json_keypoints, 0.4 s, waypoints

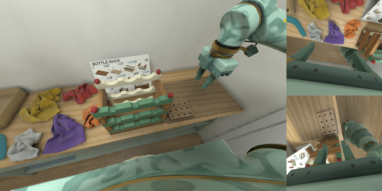R 343 -308 366, 0 0 -100, -100 0 0, 40. L 450 457 470, 0 0 -100, 0 -100 0, 110. Base. Camera 109 -15 646, 59 -12 -80, -20 -98 0
{"right": {"points": [342.2, -308.3, 486.0, 372.9, -307.8, 366.1, 312.4, -308.0, 365.9]}, "left": {"points": [449.5, 457.4, 590.3, 449.9, 392.3, 470.3, 449.8, 522.3, 470.2]}, "base": [0.0, 0.0, 0.000]}

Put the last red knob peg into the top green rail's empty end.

{"done": true}
